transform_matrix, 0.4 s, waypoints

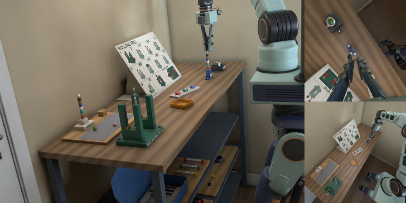R 431 -474 173, 1 -1 -100, -94 35 -1, 14. Base. Camera -129 1299 516, 44 -84 -31, -90 -43 -12
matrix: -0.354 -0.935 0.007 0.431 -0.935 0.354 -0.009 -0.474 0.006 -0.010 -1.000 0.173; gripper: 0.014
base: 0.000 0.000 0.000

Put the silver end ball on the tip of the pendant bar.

matrix: -0.005 -1.000 0.008 0.430 -1.000 0.005 -0.002 -0.474 0.002 -0.008 -1.000 0.173; gripper: 0.010
